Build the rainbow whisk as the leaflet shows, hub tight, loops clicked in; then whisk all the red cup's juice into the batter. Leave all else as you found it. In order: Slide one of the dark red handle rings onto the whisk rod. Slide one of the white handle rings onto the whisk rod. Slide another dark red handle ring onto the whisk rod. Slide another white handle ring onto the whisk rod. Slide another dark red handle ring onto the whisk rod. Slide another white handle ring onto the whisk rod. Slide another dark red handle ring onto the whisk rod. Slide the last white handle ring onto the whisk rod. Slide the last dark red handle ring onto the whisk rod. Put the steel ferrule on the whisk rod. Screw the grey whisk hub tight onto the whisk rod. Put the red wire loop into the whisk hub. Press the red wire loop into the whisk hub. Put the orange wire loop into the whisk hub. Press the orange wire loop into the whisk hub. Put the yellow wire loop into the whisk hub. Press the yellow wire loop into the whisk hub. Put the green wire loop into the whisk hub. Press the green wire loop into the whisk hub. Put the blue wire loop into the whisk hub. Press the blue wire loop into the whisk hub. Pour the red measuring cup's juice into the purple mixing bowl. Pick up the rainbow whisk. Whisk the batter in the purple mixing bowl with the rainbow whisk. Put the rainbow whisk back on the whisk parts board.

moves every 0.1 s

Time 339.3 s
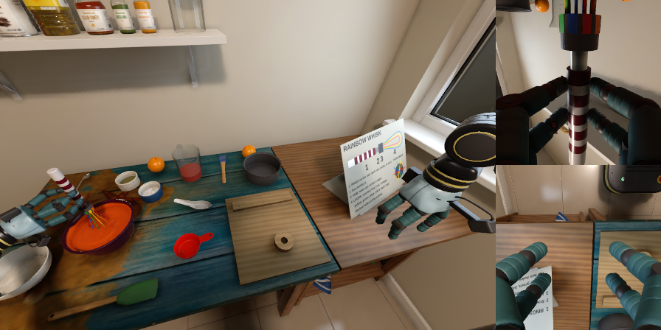C540 R587591309500600500403500478059t519462631i519538631m481537631r481462631e626553245 L372603337553500585415500553015t518516631i519485630m481484631r481515630e402607243

L510499452
L536499470
L549499494
L540499524
L520499543
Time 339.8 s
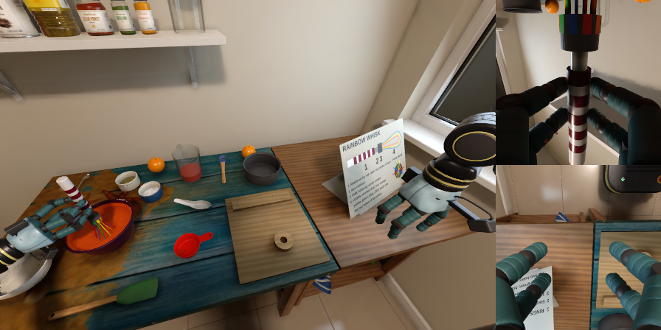C540 R587592310500600500403500478059t519462631i519538631m481537631r481462631e625553246 L386603334552500585415500552015t518516631i519485630m481484631r481515630e411615233

L489499544
L465499531
L453499501
L457498473m500526486r500475486
L482498455
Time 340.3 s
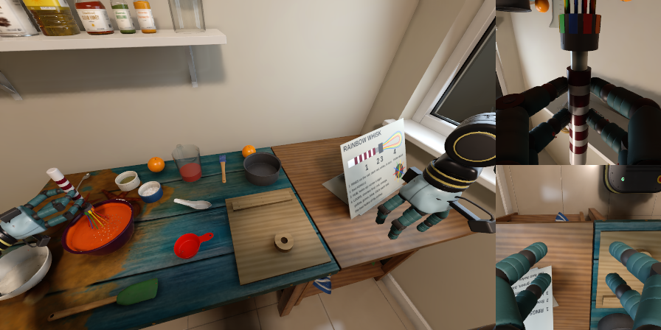C540 R587591309500600500403500478059t519462631i519538631m481537631r481462631e626553245 L372603337553500585415500553015t518516631i519485630m481487630r481513630e403607243

L510498452e511520459
L537499470
L549499494
L540499524i500529483m500528484r500473485
L520499543
